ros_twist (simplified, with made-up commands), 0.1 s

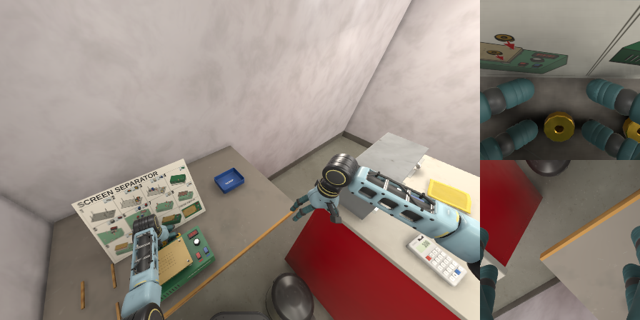R 418 -258 255, 0 0 -100, 0 100 0, 112, tips 19 -66 131, 19 66 131, -19 66 131, -19 -66 131. L 419 352 -3, 12 9 -99, 58 -81 0, 34, tips 18 25 110, 19 -25 109, -19 -25 109, -19 25 109. Base. Head 0 43. Camera 136 -1 776, 73 0 -68, 0 -100 0

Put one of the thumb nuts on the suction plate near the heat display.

right_twist: {linear: {x: 0.000, y: 0.000, z: 0.000}, angular: {x: 0.00, y: 0.00, z: 0.00}}
right_gripper: {position: 0.112}
right_thumb: {thumb_x: 0.000, thumb_y: 0.000, thumb_z: 0.000}
right_index: {index_x: 0.000, index_y: 0.000, index_z: 0.000}
right_middle: {middle_x: 0.000, middle_y: 0.000, middle_z: 0.000}
right_ring: {ring_x: 0.000, ring_y: 0.000, ring_z: 0.000}
left_twist: {linear: {x: 0.000, y: 0.000, z: 0.000}, angular: {x: 0.00, y: 0.00, z: 0.00}}
left_gripper: {position: 0.019}
left_thumb: {thumb_x: 0.000, thumb_y: -0.100, thumb_z: 0.000}
left_index: {index_x: 0.000, index_y: 0.110, index_z: 0.000}
left_middle: {middle_x: 0.000, middle_y: 0.110, middle_z: 0.000}
left_ring: {ring_x: 0.000, ring_y: -0.110, ring_z: 0.000}
cmd_vel: {linear: {x: 0.000, y: 0.000}, angular: {z: 0.00}}
head: {pan: 0.00, tilt: 0.00}
